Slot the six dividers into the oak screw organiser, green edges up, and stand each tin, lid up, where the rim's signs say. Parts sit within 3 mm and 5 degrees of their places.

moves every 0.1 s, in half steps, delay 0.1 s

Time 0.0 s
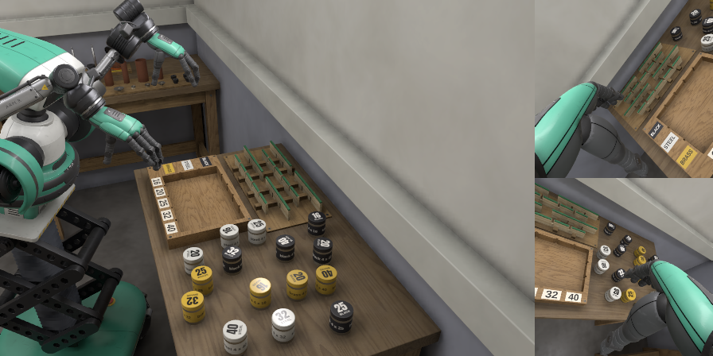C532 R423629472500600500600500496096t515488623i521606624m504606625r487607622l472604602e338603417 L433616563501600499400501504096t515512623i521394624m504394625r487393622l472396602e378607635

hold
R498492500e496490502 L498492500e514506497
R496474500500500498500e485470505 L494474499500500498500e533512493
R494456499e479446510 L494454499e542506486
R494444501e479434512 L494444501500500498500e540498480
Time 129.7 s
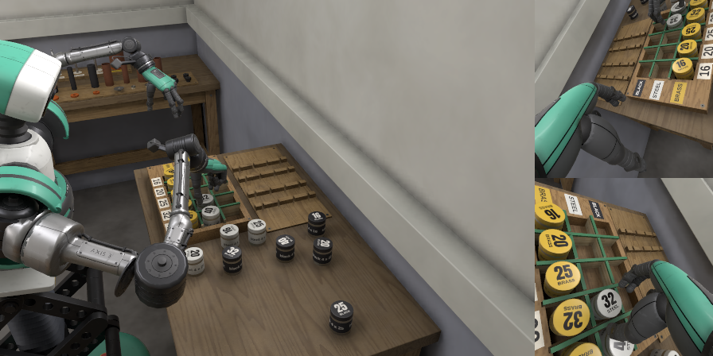C532 R460673505500600499541500591057t514511625i524582625m507583625r490540564l478539559e451650403 L415651591500600499408500540093t515507624i524399626m507399625r490460566l479461560e314616584

R584492438r500500502
R587502436
R586504438
R582508442
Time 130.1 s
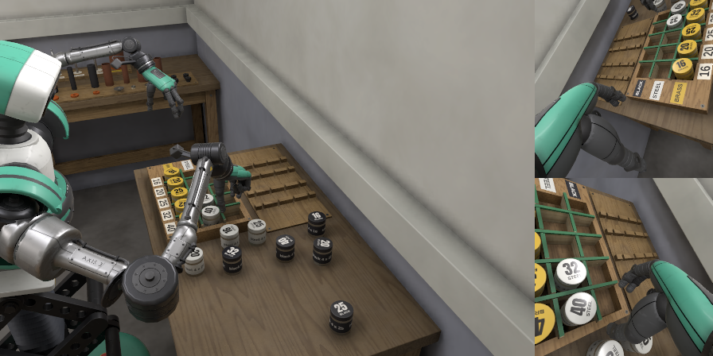C532 R477672493500600500541500591057t514511625i524582625m507583625r490540566l478540559e449649393 L415651591500600500408500540093t515507624i524399626m507399625r490460566l479461560e314616584

R576512445
R563514456
R545512466
R524506482
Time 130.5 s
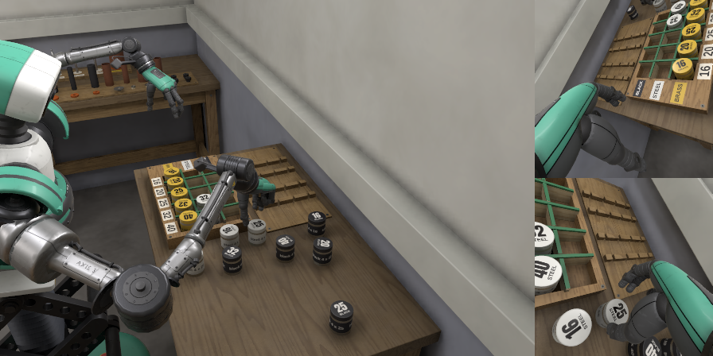C532 R491674483500600500541501591057t514511625i524582625m507583625r490540566l478540559e447648387 L415651591500600500408500540093t515507624i524399626m507399625r490460566l479461560e314616584

hold
hold
hold
R498516502
R498530504502500498500t501502500i500497500m500497500
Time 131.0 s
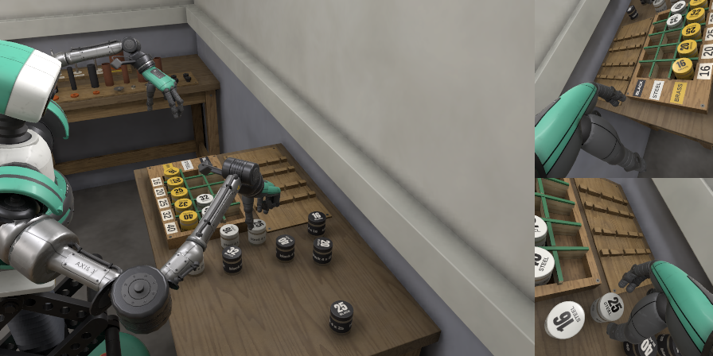C532 R493675481500600499541501591057t514511625i524582625m507583625r490540566l478540559e447649387 L415651591500600500408500540093t515507624i524399626m507399625r490460566l479461560e314616584

R498536504t501505500i500495500m500495500e495508493
R498528500m500495500
R500516498t500504500i500495500m500495500
Rt500504500i500495500m500495500
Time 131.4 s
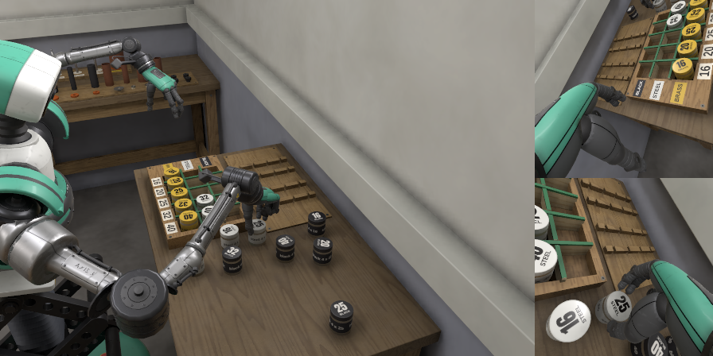C532 R493681482501600500541499591049t515514625i524578625m507579625r490540566l478540559e446650386 L415651591500600500408500540093t515507624i524399626m507399625r490460566l479461560e314616584

R500500500t500504500i500495500m500495500
Rt500504500i500495500m500495500
Ri499498499m500498499
Rt501511498i499496499m500496498r500501498l501500499
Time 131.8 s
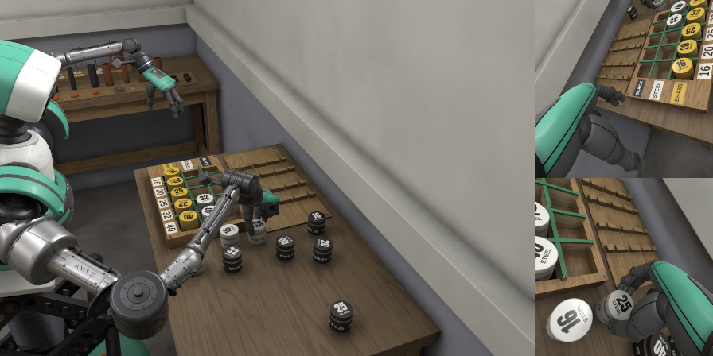C532 R492682482501600500541499591042t515516625i524573626m507574626r490540566l478540559e446650385 L415651591500600500408500540093t515507624i524399626m507399625r490460566l479461560e314616584

R500496500t501519496i499493498m499493497r500500497l501500497
R500482500t501521495i499491498m499491497
R500464502t501520495i499489498m500489497r500500497
R493442507t501520496r500500497l500500498
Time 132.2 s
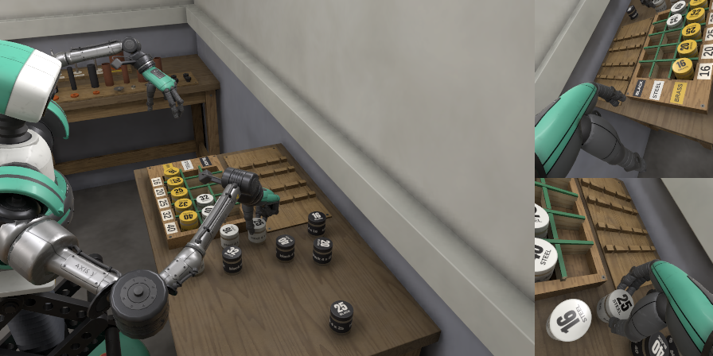C532 R493680482500600500541499591040t515519624i524573625m506574625r490540563l479540557e446650386 L415651591500600500408500540093t515507624i524399626m507399625r490460566l479461560e314616584

R483428514500500502500l500500498
R464428535r500500497l500500498
R445438553l500501498
R431458566498500500500
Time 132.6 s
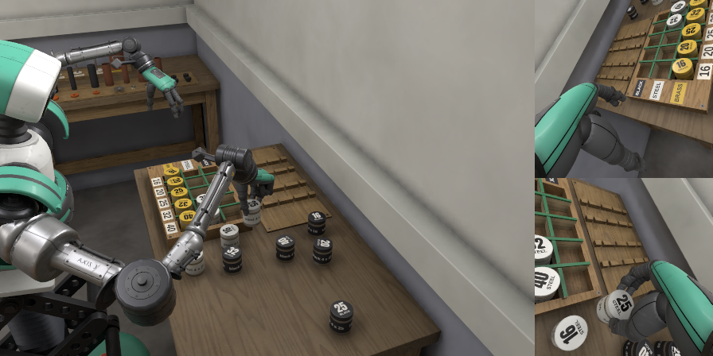C532 R488667486500600500541500591040t515519624i524573625m507573625r490540560l479540554e448646389 L415651591500600500408500540093t515507624i524399626m507399625r490460566l479461560e314616584

R425476571r500501498l500501498e517488548
R420492575e515492552
R420498575
R421500573t502521495r500501498l500501498
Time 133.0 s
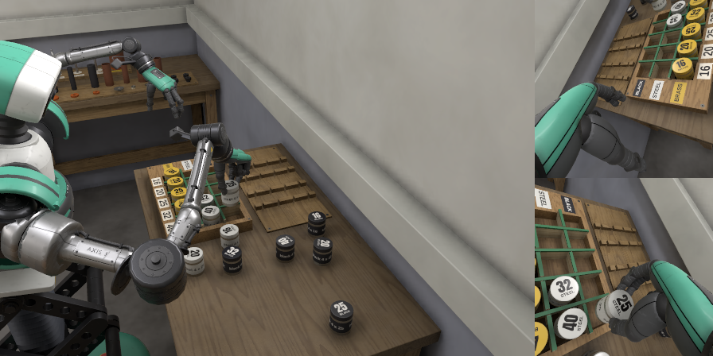C532 R473663501500600499541501591040t515519624i524572625m507573625r490541558l478541552e452644399 L415651591500600500408500540093t515507624i524399626m507399625r490460566l479461560e314616584

R421500573
R427502569
R434506562r499502499
R447508547
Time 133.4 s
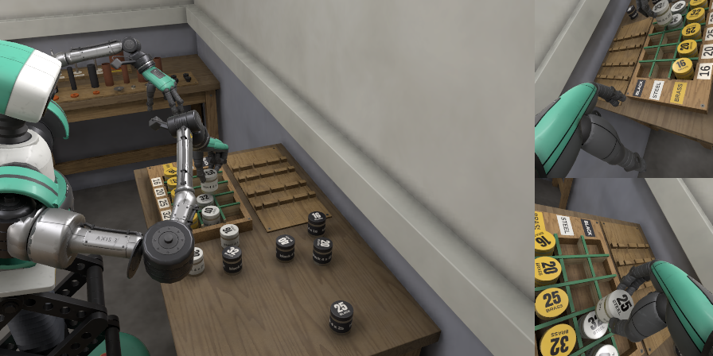C532 R457663516500600499541501591040t515519624i524573625m507573625r490542556l478542551e454644412 L415651591500600500408500540093t515507624i524399626m507399625r490460566l479461560e314616584

R463508533
R480504518
hold
hold
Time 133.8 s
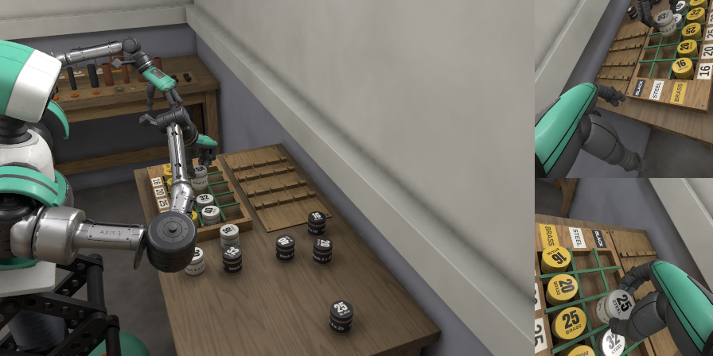C532 R451665522500600499541501591040t515519624i524573625m507573625r490543556l478542551e453645420 L415651591500600500408500540093t515507624i524399626m507399625r490460566l479461560e314616584

hold
hold
R500508500
R498520500
R498536500e499512492
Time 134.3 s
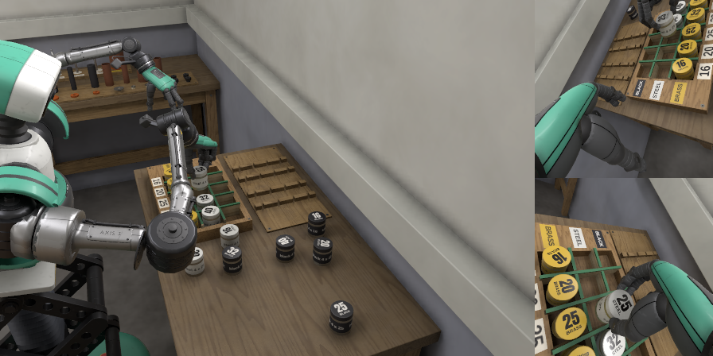C532 R451666522500600500541500591040t515519624i524573625m507573625r490543556l478542551e453645420 L415651591500600500408500540093t515507624i524399626m507399625r490460566l479461560e314616584

R500544500e497514490
R500546500t503520496m499490498
R498544500
R498538500
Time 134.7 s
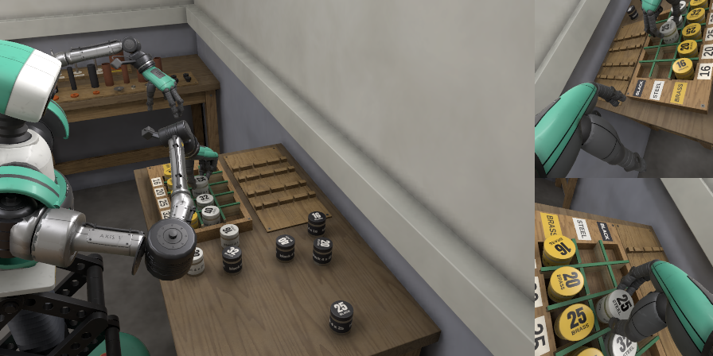C532 R451675522500600500541500591040t515519624i524573625m506573625r490543556l478542551e453648418 L415651591500600500408500540093t515507624i524399626m507399625r490460566l479461560e314616584

R500528500t501516497i499492499m500493498
R500516500t500505499i500497499m500498499
R500506500t499500500i500501500m500501500
Rt499499500m500502500
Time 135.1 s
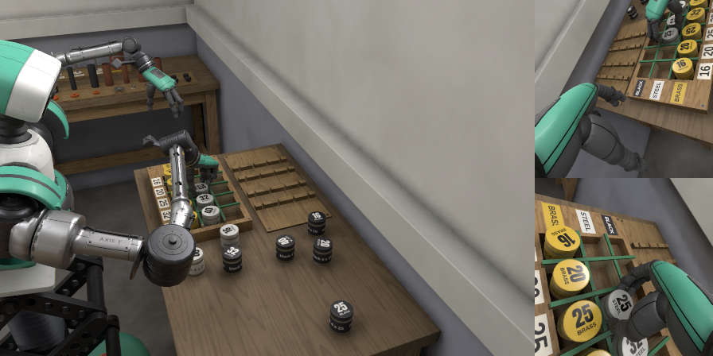C532 R451680522500600500541500591041t516518624i524573625m506573625r490543556l478542551e452651417 L415651591500600500408500540093t515507624i524399626m507399625r490460566l479461560e314616584

Rt500499500i500502500m500502500
Rt500498500i500503500m500503500
Rt500495500i500506500m500506500r500499501l500499501
Rt500494500i500507500m500507500r500499502
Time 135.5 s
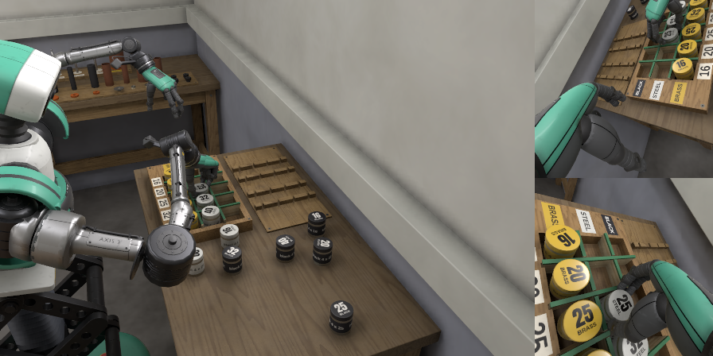C532 R451680522500600500541500591046t515515624i524576625m506576625r490543556l478542551e452651417 L415651591500600500408500540093t515507624i524399626m507399625r490460566l479461560e314616584

Rt500496500r500498506l501498505
Rr500499504l501499504
R500492500i499501500r500498504l501499506
R500474498r500499505
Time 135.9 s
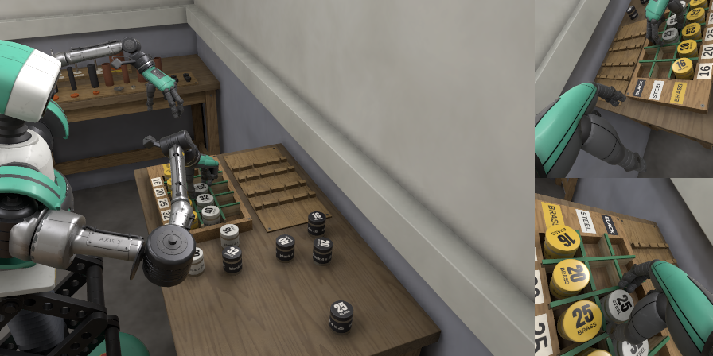C532 R451680522500600500541500591057t515511624i524582625m506583625r490541561l478540555e452651417 L415651591500600500408500540093t515507624i524399626m507399625r490460566l479461560e314616584

R501458488500498500500l500499504
R502458456500496500500r500501503l500500502
R506470422500492500500r500500502
R508484398500490500500r500500501
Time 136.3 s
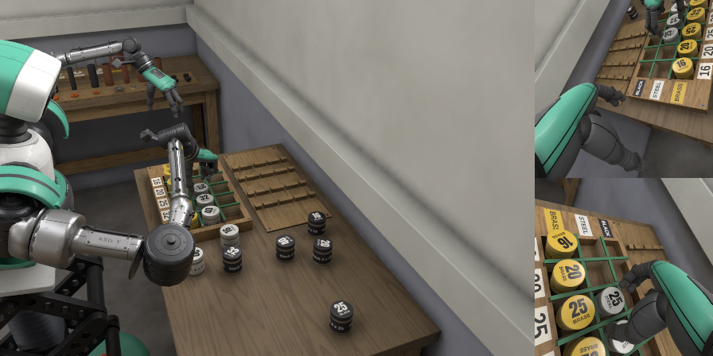C532 R451673517500600500540500592057t515511624i523582625m506583625r490540565l478539559e453649415 L415651592500600499408500540093t515507624i524399626m507399625r490460566l479461560e314616584

R508494392500490502500e485496390
R509500390500490502500e475492385
R509500390500490500500
R509500390500490500500
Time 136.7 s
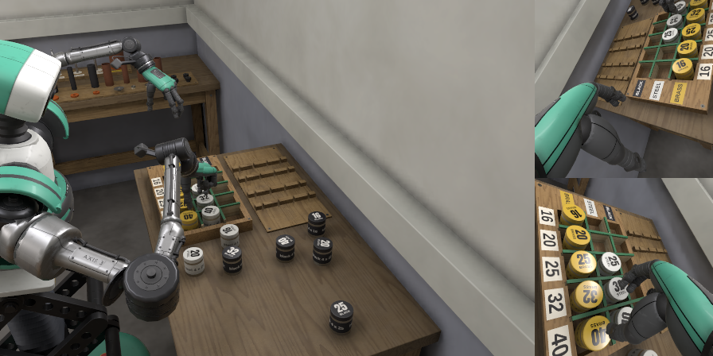C532 R453672495500600500533500594057t515511624i523582625m506583625r490540566l478539559e450648394 L415651591500600499408500540093t515507624i524399626m507399625r490460566l479461560e314616584

R509500390500490502500
R509502390498488502500
R511504391498490500500
R510510396500494500500
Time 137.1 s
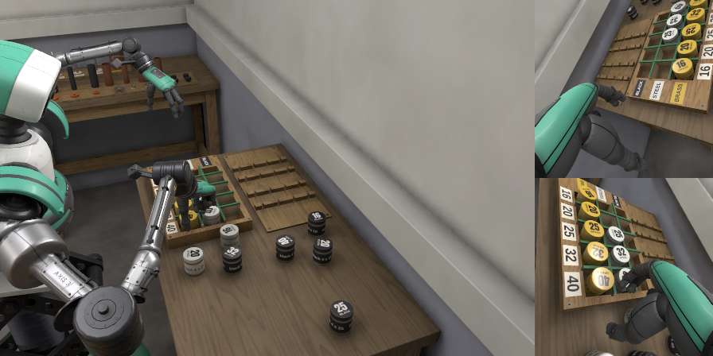C532 R454672473500600500526500597057t515511624i523582625m506583625r490540566l478539559e439645371 L415651591500600499408500540093t515507624i524399626m507399625r490460566l479461560e314616584

R509514406
R505514426
R503510448
R503506474
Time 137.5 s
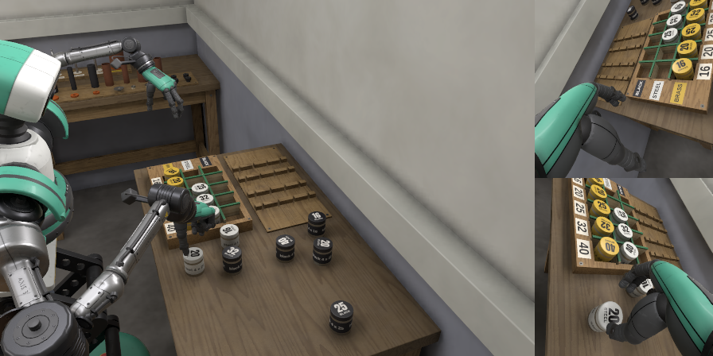C532 R455674456500600501524499597057t515511624i523582625m506583625r490540566l478539559e423636354 L415651591500600499408500540093t515507624i524399626m507399625r490460566l479461560e314616584

hold
hold
hold
R500514500
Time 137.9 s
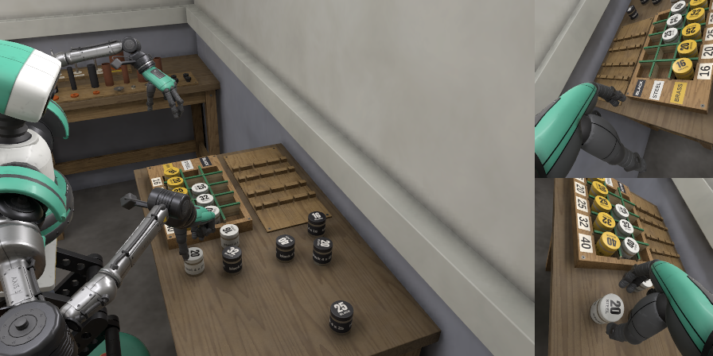C532 R456675454500600500524500597057t515511624i523582625m506583625r490540566l478539559e420634352 L415651591500600499408500540093t515507624i524399626m507399625r490460566l479461560e314616584

R500530500498500500500t500503500i500497500m500497500
R500536500t500505500i500495500m500495500
R500530500
R498516500t500505500i500495500m500495500
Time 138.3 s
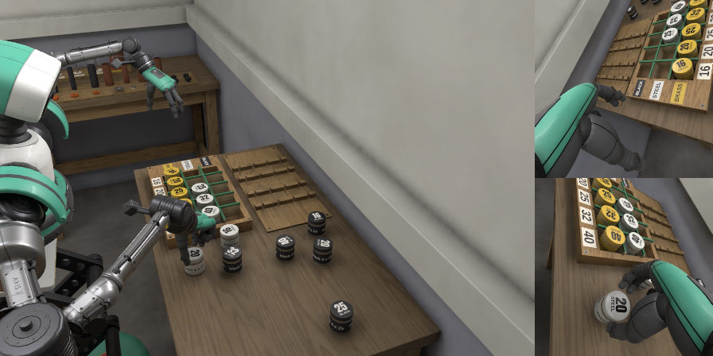C532 R456681454500600499524501597051t515514624i523579625m506579625r490540566l478539559e420635352 L415651591500600500408500540093t515507624i524399626m507399625r490460566l479461560e314616584

Rt500504500i500495500m500495500
Rt500504500m500495500
R500500500t500504500i500499500m500495500
Rt500503500i500499500m500499500
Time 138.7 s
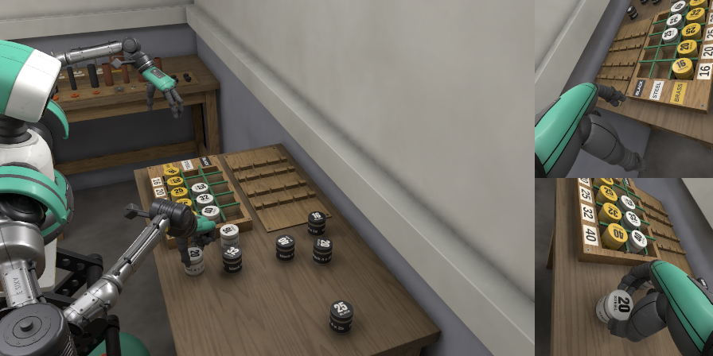C532 R455682454500600500524500597043t515517625i523575625m506575626r490540566l478539559e420635352 L415651591500600500408500540093t515507624i524399626m507399625r490460566l479461560e314616584

Rt500511498i500495499m500496498r500500498l501500498
Rt501519496i499492498m500492497r500500497
Rt501520496i499491499m500491497l501500497
R500490500t501520495i499489498m500489497r500500497
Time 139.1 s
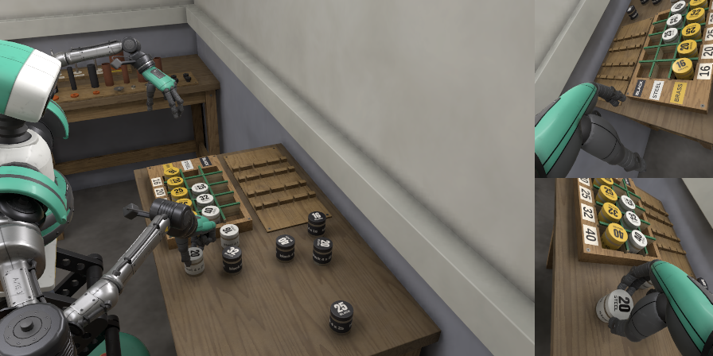C532 R456682454500600499524501597041t515519624i524574625m506574625r490540564l479539558e420635352 L415651591500600500408500540093t515507624i524399626m507399625r490460566l479461560e314616584

R500474500t501520496r500500497l501500498
R499452506l500500498
R498432516r500500497l500500498
R494426540
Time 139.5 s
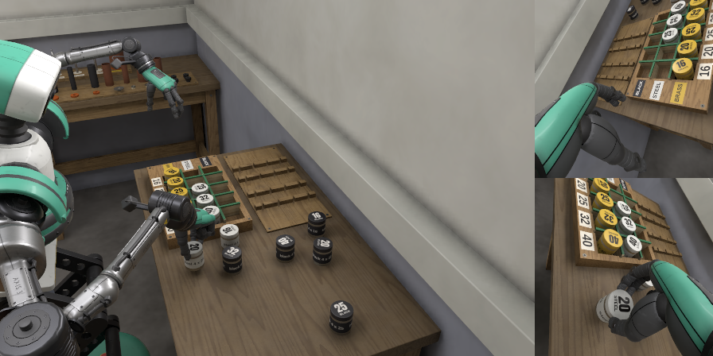C532 R456676454500600499524500597040t515519624i524573625m506574625r490540561l479540555e420635353 L415651591500600500408500540093t515507624i524399626m507399625r490460566l479461560e314616584

R491434567502504500500r500501497l500501498e569524557
R489452591502506502500e585528581
R488472603500508500500
R485486609500508500500r500501498l500501498
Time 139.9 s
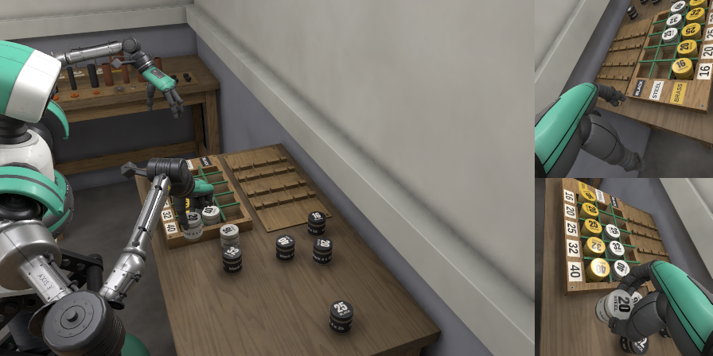C532 R454664469499600500527500596040t515519624i524573625m506574625r490541558l478541553e433639363 L415651591500600500408500540093t515507624i524399626m507399625r490460566l479461560e314616584

R483496609500510500500
R483498609500508500500
R483500609500508498500r499502499
R485500611500508498500e537498612
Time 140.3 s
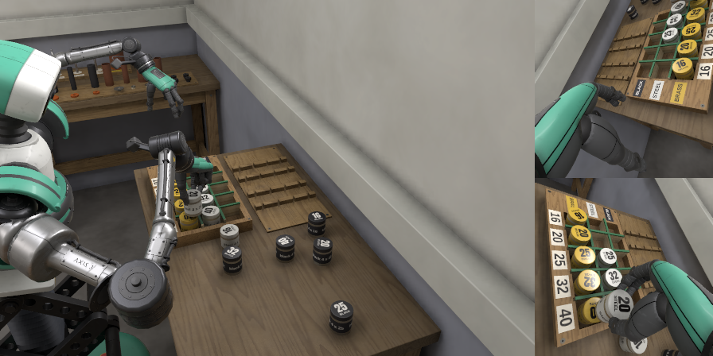C532 R451663491499600499533501595040t515519624i524573625m506574625r490541556l478541551e448644386 L415651591500600500408500540093t515507624i524399626m507399625r490460566l479461560e314616584

R485500611502508498500e527492611
R485498609502508498500e517490610
R485498609502510500500e507490609
R486502605502508500500
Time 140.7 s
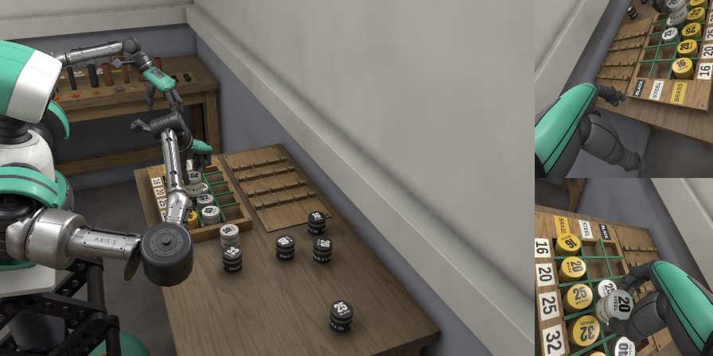C532 R448663514500600499538501592040t515519624i524573625m506574625r490543556l478541551e454643409 L415651591500600500408500540093t515507624i524399626m507399625r490460566l479461560e314616584

R487508597
R490510581
R494508562
R496506538
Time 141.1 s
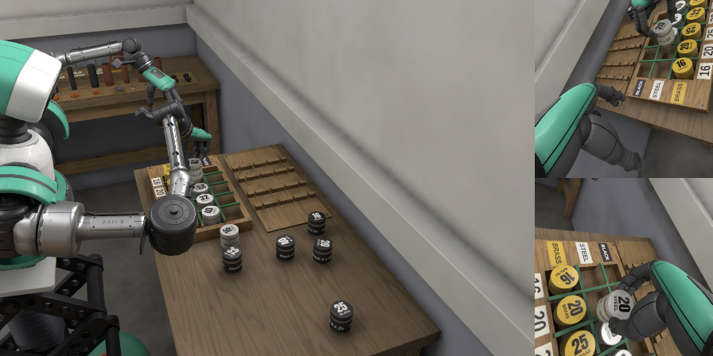C532 R446664532499600500541501591040t515519624i524573625m506574625r490543556l478541551e453641428 L415651591500600500408500540093t515507624i524399626m507399625r490460566l479461560e314616584

R500502516
hold
R500500498t502520495
hold
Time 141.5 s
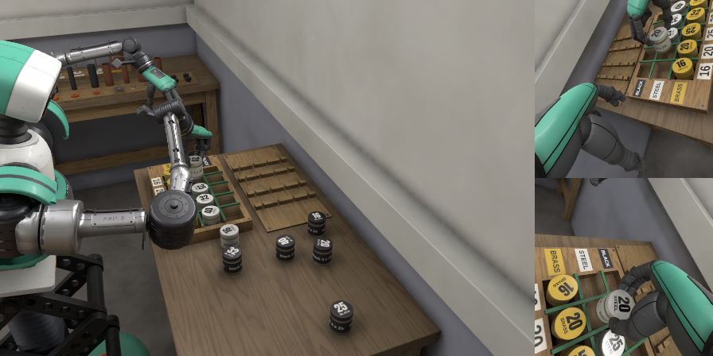C532 R446665536500600500541500591040t515519624i524573625m506574625r490543556l478541551e452641433 L415651591500600500408500540093t515507624i524399626m507399625r490460566l479461560e314616584

R498506500
R498514500
R498528500
R500538498
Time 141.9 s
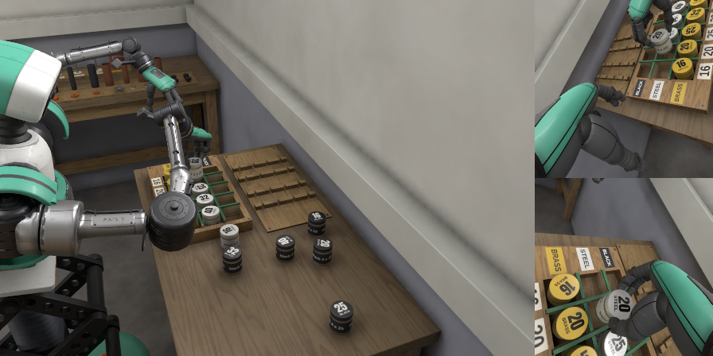C532 R445667536499600500541500591040t516519624i524573625m506574625r490543556l478541551e452642433 L415651591500600500408500540093t515507624i524399626m507399625r490460566l479461560e314616584

R500544498
R500548500
R500542500e499514494
R498532500
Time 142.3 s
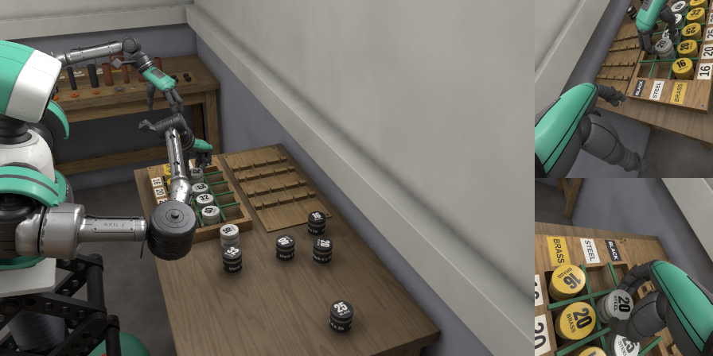C532 R445676536499600500540500591040t516519624i524573625m506574625r490543556l478541551e451647431 L415651591500600500408500540093t515507624i524399626m507399625r490460566l479461560e314616584

R500520500t501510498i499495499m500495499
R500510500t499500500i500499500m500499500
Rt500499500i500501500m500501500
R500502498t500499500i500502500m500502500
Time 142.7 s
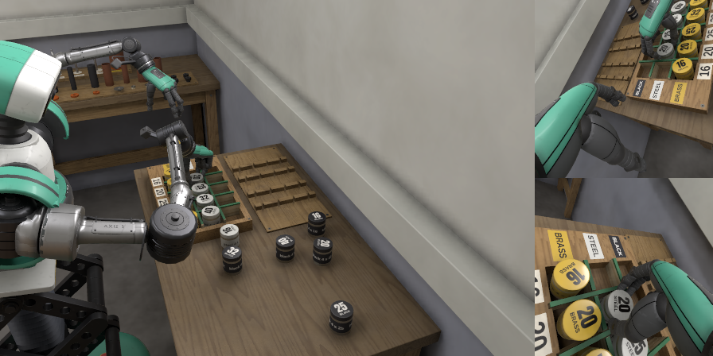C532 R445680536500600501540500591042t515517624i524574625m506574625r490543556l478541551e451648431 L415651591500600500408500540093t515507624i524399626m507399625r490460566l479461560e314616584

Rt500499500i500503500m500503500
Rt500498500i500503500m500503500
Rt500494500i500506500m500507500r500499504l500500502
Rt500495500i500506500l500499503
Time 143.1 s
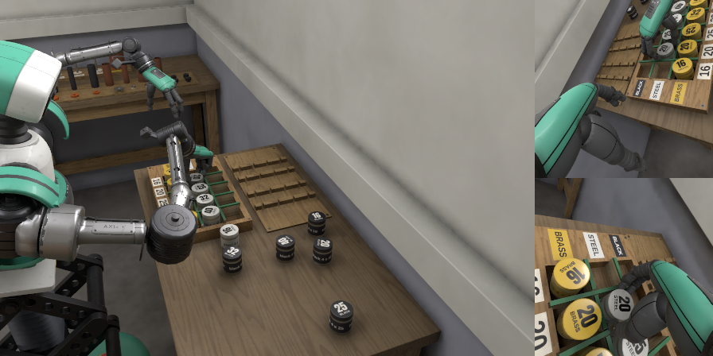C532 R446680536500600500541500591047t515515624i524577625m506577625r490543556l478541551e451649430 L415651591500600500408500540093t515507624i524399626m507399625r490460566l479461560e314616584

Rr500498507l501497504
Rl501498505
R500486500r500501503l500500503
R500466500r500500502l500500503
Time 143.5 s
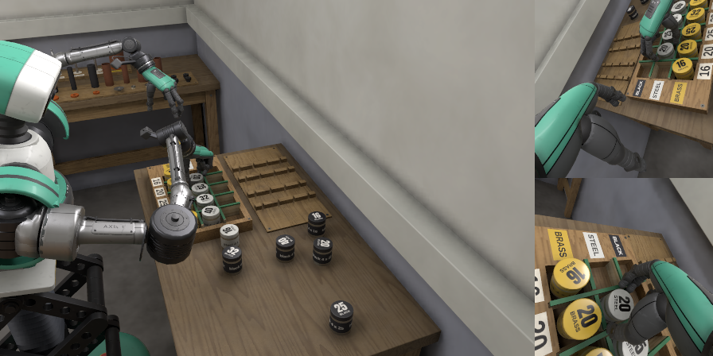C532 R445680536499600500541500591057t515511624i524582625m506583625r490541563l478539556e451649430 L415651591500600500408500540093t515507624i524399626m507399625r490460566l479461560e314616584

R510456481r500500502
R525460452l501499502
R538474423
R545488410r500499501
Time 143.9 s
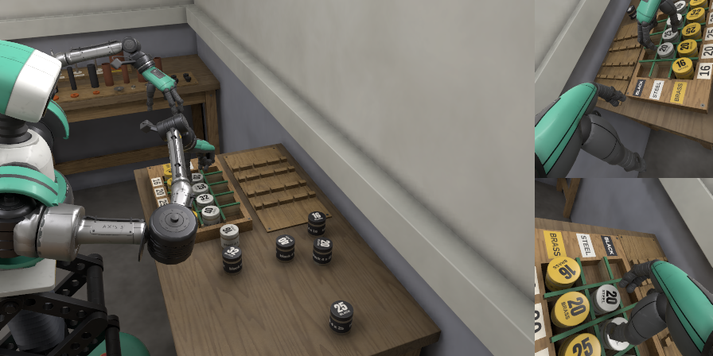C532 R449672530500600501541500591057t515511624i524582625m506583625r490541565l478539559e452646427 L415651592500600499408500540093t515507624i524399626m507399625r490460566l479461560e314616584

R548498404498500500500e503498404
R550500404e497496403
R550498404e491496405
R548500404e485500406
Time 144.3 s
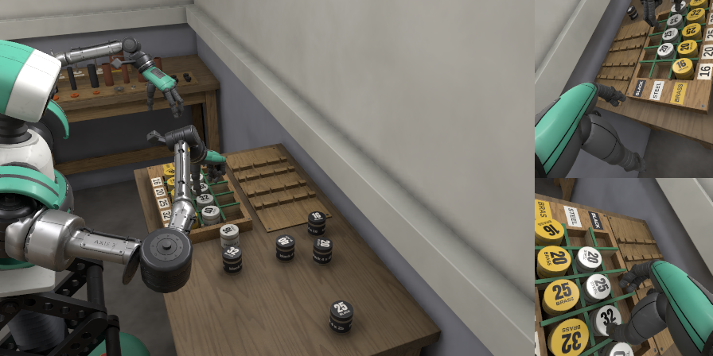C532 R458671510500600500541500591057t515511624i524582625m506583625r490540566l479539559e453646408 L415651591500600499408500540093t515507624i524399626m507399625r490460566l479461560e314616584

R549500406e480496412
R549500406e474494413
R547506408e470494417
R545510412
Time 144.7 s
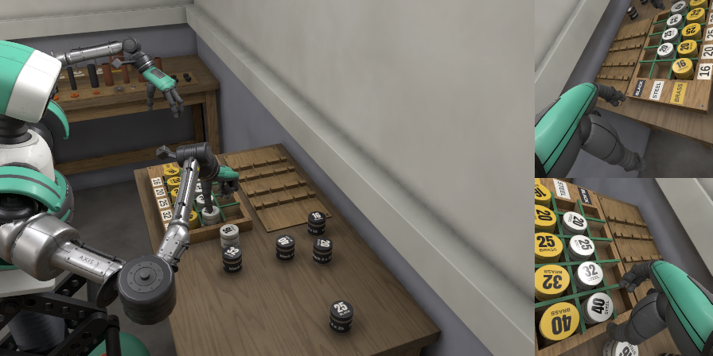C532 R468672491500600500541500591057t515511624i524582625m506583625r490540566l479539559e449645389 L415651591500600499408500540093t515507624i524399626m507399625r490460566l479461560e314616584

R537514425500502500500
R530512443
R517508466
hold
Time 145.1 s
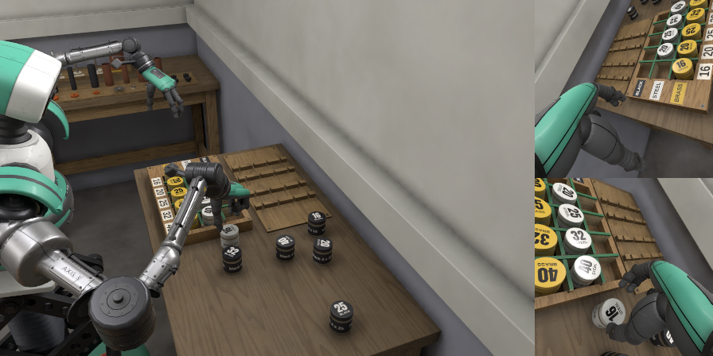C532 R475674477500600500541500591057t515511624i524582625m506583625r490540566l479539559e442645376 L415651591500600499408500540093t515507624i524399626m507399625r490460566l479461560e314616584

hold
R500502500
R500516500
R500532500t500504500i500497500m500497500
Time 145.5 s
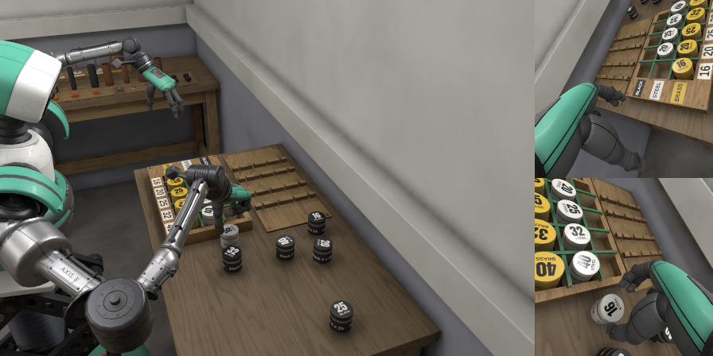C532 R475675476500600500541500591057t515511624i524582625m506583625r490540566l479539559e442644375 L415651591500600500408500540093t515507624i524399626m507399625r490460566l479461560e314616584

R500536500t500506500i500495500m500495500
R500530500i500495500m500495500
R500518500t500505500i500495500m500495500
Rt500504500i500495500m500495500
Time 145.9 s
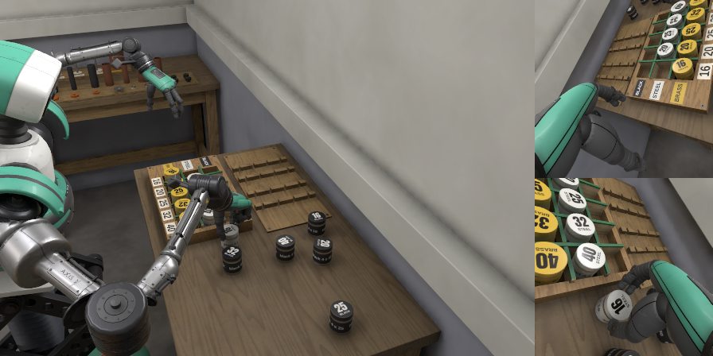C532 R475682476500600500541500591047t515516624i524578625m506578625r490540566l479539559e441647374 L415651591500600500408500540093t515507624i524399626m507399625r490460566l479461560e314616584

Rt500504500i500495500m500495500
Rt500499500i500499500m500495500
Rt500503500i500499500m500499500
Rt500512498i499496499m500496498r500500498l500501499
R500496500t501520496i499492498m500493497r500500497l501500497
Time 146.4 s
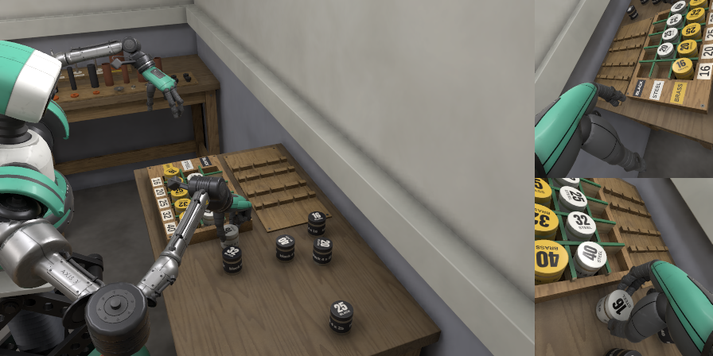C532 R475682476500600500541500591043t515517624i524575625m506574626r490540566l479539559e441647374 L415651591500600500408500540093t515507624i524399626m507399625r490460566l479461560e314616584

R500482500t501520496i499491498m500491497l501501497
R500464502t501520496i499489498m500490497r500500497
R495442510r500500497l501501498
R490428521l500500498
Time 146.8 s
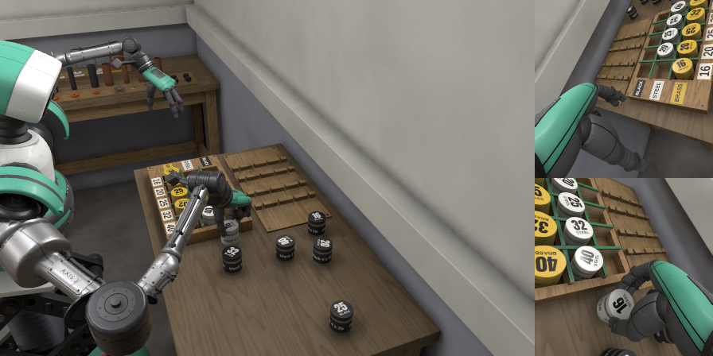C532 R475677476500600500541500591040t515519624i524574625m506574625r490540562l479540556e441646375 L415651591500600500408500540093t515507624i524399626m507399625r490460566l479461560e314616584

R477426546r500500497l500500498e532474547
R467438569
R457460588498498500500t502520496r500501497l500501498
R452480596
